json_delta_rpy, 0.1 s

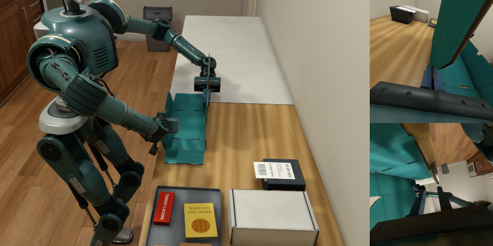R 359 -96 949, -5 92 -40, -100 -5 -1, 30. L 479 133 908, 8 -93 -37, -100 -8 0, 2. Base. Camera 607 -1212 1673, -13 83 -54, 99 16 0

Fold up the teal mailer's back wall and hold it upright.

{"right": {"position": {"x": 0.1, "y": -0.1, "z": 0.5}}, "left": {"grip": 0.00}}
